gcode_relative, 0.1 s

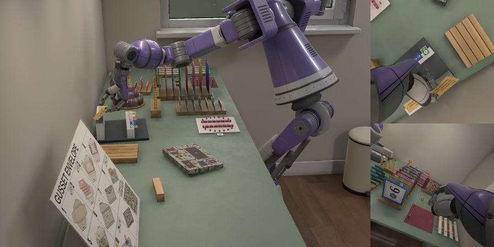R 394 -279 282, 2 14 -99, 81 58 10, 0, tips 33 78 94, 29 110 121, 5 40 64, -10 38 59. L 437 602 128, 59 52 -62, 47 41 78, 13, tips 15 -33 124, 24 -61 125, 6 -61 125, -10 -40 66. Base. Camera -805 1774 730, 55 -75 -37, -81 -59 -1

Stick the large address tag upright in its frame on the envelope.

T2 G91 G1 X-1.5 Y-0.9 Z-3.0 A0.2 B-0.2 C-2.1 S12.9
